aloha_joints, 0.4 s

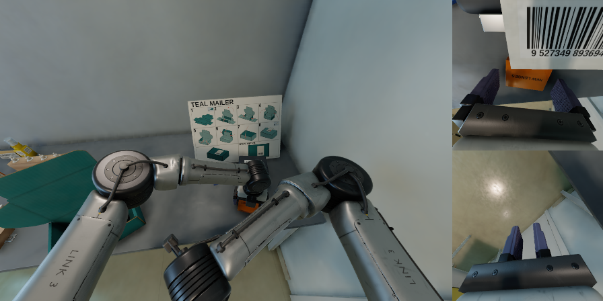R joints 88 6 -87 132 90 -93 66, 250 40 898, 0 0 -100, 86 -50 0, 22. L joints 93 1 -110 83 96 -71 69, 492 -89 797, -1 1 -100, -20 -98 0, 94. Torso joints 206. Head 0 47. Camera 240 0 1355, 68 0 -73, 0 -100 0
[1.628, 0.012, -1.918, 1.453, 1.681, -1.241, 1.207, 1.00, 1.538, 0.100, -1.522, 2.301, 1.578, -1.631, 1.157, 0.24, 0.206, -0.001, 0.821]

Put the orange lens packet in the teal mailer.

[1.589, 0.004, -1.937, 1.436, 1.648, -1.218, 1.209, 0.94, 1.538, 0.100, -1.522, 2.301, 1.577, -1.631, 1.157, 0.24, 0.206, 0.002, 0.821]
